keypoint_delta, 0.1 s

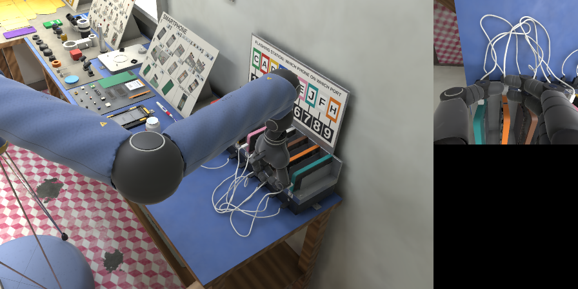R 167 885 855, 2 99 13, -58 -10 81, 2, tips 0 -15 159, 15 6 161, -15 12 161. Base. Camera 1001, 1 66 75, 100 -1 0

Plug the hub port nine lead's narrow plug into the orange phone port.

R500500502506498508510499500t500509495i500492495m500492496 B500500500
